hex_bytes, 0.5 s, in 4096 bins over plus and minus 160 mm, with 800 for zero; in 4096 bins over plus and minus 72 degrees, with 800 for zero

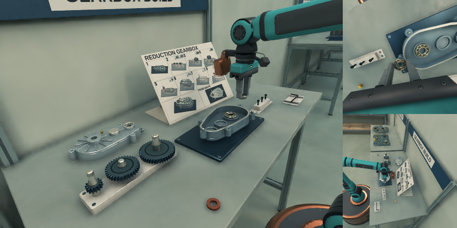R 253 278 730, 1 100 1, -78 1 -63, 34. Camera 382, -4 42 91, 100 8 0

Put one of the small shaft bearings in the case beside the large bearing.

82FD3C8B57F680769EC7C
